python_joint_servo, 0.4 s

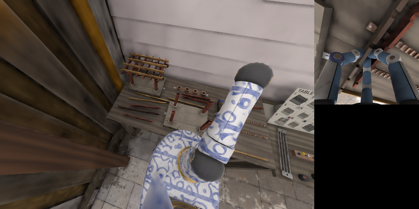R joints 10 53 -23 106 40 29 30, 453 -208 32, 0 0 -100, 0 -100 0, 7, tips 0 -14 147, 8 6 145, -8 6 146. Torso joints 578. Base. Camera 3 170 824, 47 14 -87, 29 -96 0
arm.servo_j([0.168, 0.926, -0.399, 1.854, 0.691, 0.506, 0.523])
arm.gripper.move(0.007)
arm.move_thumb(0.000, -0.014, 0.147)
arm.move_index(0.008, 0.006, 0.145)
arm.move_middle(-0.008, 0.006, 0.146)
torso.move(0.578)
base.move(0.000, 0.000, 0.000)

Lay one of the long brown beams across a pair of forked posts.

arm.servo_j([0.140, 0.867, -0.437, 1.873, 0.660, 0.552, 0.544])
arm.gripper.move(0.000)
arm.move_thumb(0.000, -0.006, 0.143)
arm.move_index(0.004, 0.000, 0.143)
arm.move_middle(-0.005, 0.002, 0.143)
